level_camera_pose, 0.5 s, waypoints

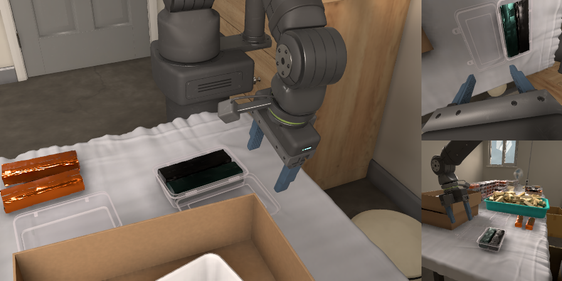R 93 464 609, -14 95 28, -44 -31 84, 78. Camera 578, 0 57 82, 100 0 0
R523616402486595528456469584078

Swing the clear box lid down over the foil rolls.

R524624403
